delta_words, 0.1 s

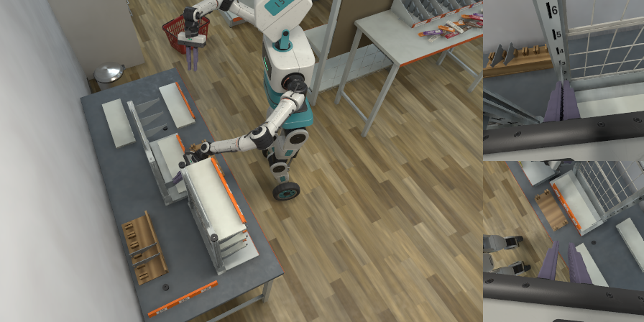R -259 1212 1343, -7 94 -34, -97 1 23, 20. L -352 1544 877, -70 64 -32, -42 0 91, 2. Base. Camera 1709, -1 84 54, 100 1 0

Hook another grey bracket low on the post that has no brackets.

R right 0 L right 1 down 4 tipaway 0 close 2 B500500500
